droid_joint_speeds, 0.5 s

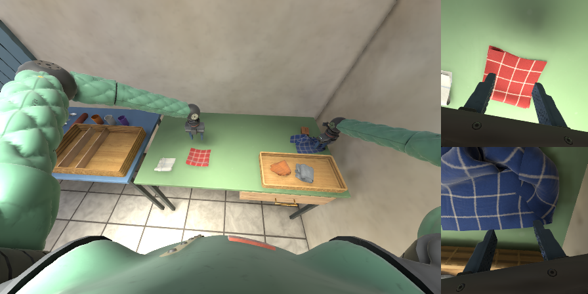R joints 64 62 -96 68 89 -58 -6, 766 -691 855, 0 0 -100, 23 -97 0, 54. L joints 89 33 -124 95 86 -56 61, 769 150 944, 0 0 -100, -5 -100 0, 55. Torso joints 915. Base. Head 0 52. Camera 142 -5 1666, 61 0 -79, 0 -100 0

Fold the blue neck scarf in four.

[-0.05, -0.03, 0.01, -0.07, 0.01, 0.03, 0.02, 0.53, 0.00, 0.00, 0.00, 0.00, 0.00, 0.00, 0.00, 0.50, 0.000, 0.000, 0.000, 0.000, 0.00, 0.00]
